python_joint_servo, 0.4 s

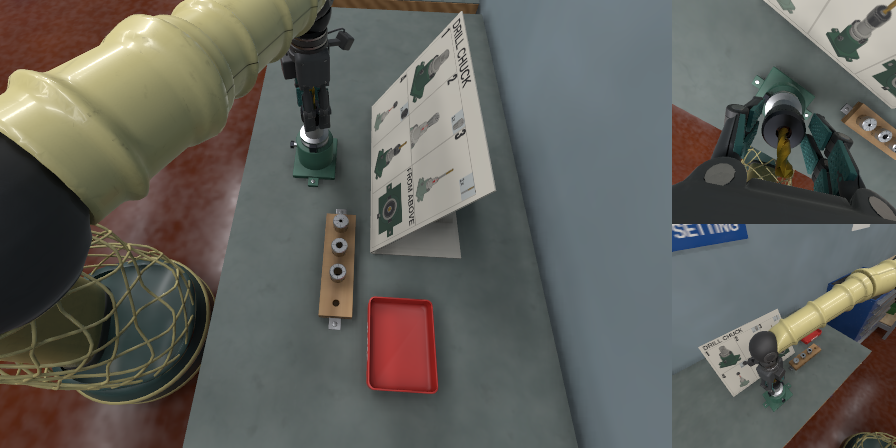R joints 116 7 65 83 119 74 60, 764 158 161, 0 -1 -100, 11 -99 1, 60. Torso joints 609. Camera 729 -357 668, 8 44 -89, 99 -15 1
arm.servo_j([2.020, 0.126, 1.136, 1.454, 2.070, 1.293, 1.050])
arm.gripper.move(0.060)
torso.move(0.609)

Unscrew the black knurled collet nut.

arm.servo_j([2.101, 0.081, 1.015, 1.452, 2.197, 1.211, 1.878])
